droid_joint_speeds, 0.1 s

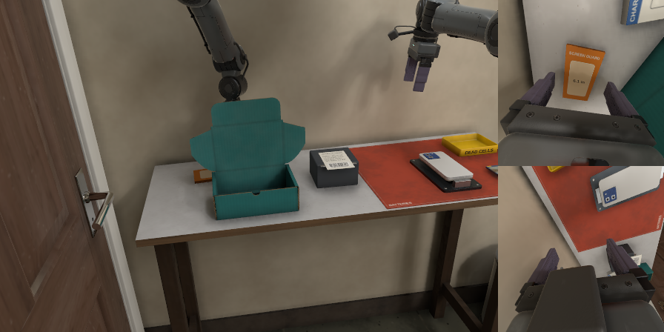R joints 14 -8 -14 83 17 -94 86, 513 -93 241, 4 12 -99, -100 -4 -5, 94. L joints 47 48 -97 60 -47 -15 -150, 388 474 73, -5 16 -99, -96 -29 0, 94. Torso joints 752. Base. Camera -739 235 565, 89 14 -43, 12 -99 -7

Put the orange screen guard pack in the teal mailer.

[0.00, 0.00, 0.00, 0.00, 0.00, 0.00, 0.00, 0.00, -0.03, -0.07, -0.01, -0.16, 0.05, 0.06, -0.06, 0.00, -0.001, 0.000, 0.000, 0.00]
